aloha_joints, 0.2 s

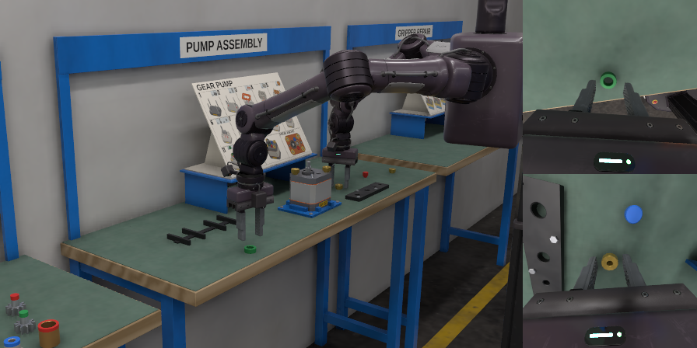R joints 96 34 -127 85 -57 8 -135, 522 -225 870, 0 -1 -100, 99 11 0, 39. L joints 98 54 -125 77 -63 11 -91, 523 406 899, 0 0 -100, -42 -91 0, 43. Torso joints 790. Base. Camera -177 1721 1444, 44 -86 -26, -89 -46 1
[1.712, 0.934, -2.183, 1.338, -1.096, 0.191, -1.582, 0.39, 1.681, 0.588, -2.225, 1.476, -0.989, 0.139, -2.350, 0.35, 0.790, 0.000, 0.000, 0.000]

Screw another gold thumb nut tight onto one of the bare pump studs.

[1.712, 0.934, -2.183, 1.338, -1.096, 0.191, -1.582, 0.39, 1.681, 0.588, -2.225, 1.476, -0.989, 0.138, -2.350, 0.11, 0.790, 0.000, 0.000, 0.001]
